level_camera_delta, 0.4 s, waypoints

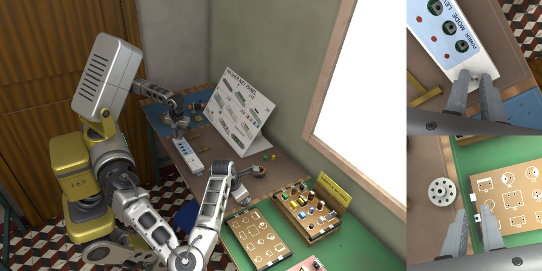R 142 798 611, 39 90 19, 44 0 -90, 17. L -120 891 1056, 0 100 0, -95 0 31, 15. Base. Camera 932, 0 64 77, 100 0 0

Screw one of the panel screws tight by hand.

R500500500 L500500500500395500500 B500500500
